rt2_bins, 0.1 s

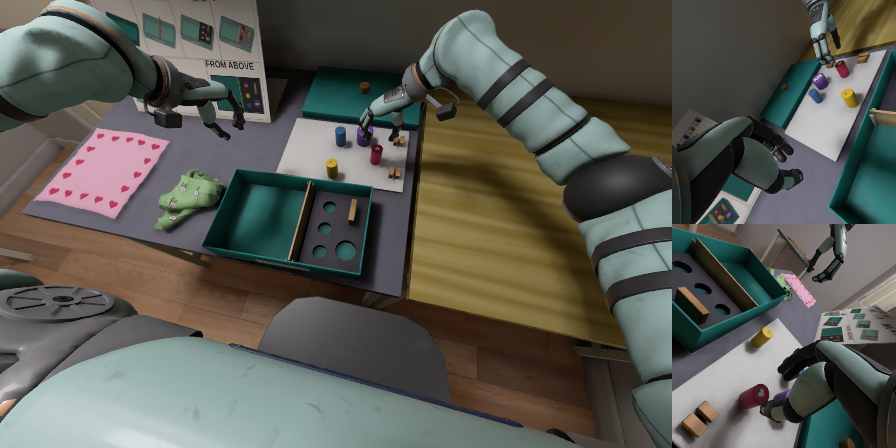R 565 24 98, 0 0 -100, -5 100 0, 40, tips 13 13 105, 18 66 105, 4 65 106. L 458 307 172, 0 1 -100, -94 35 1, 20, tips 13 -23 104, 18 -55 105, 4 -55 105. Base. Head 13 54. Camera 170 18 488, 38 13 -92, 22 -97 -5

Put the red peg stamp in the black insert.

0 128 128 125 128 128 128 131 128 128 128 128 128 128 128 128 128 128 128 128 128 128 128 193 128 128 128 128 128 128 128 128 128 128 128 128 128 128
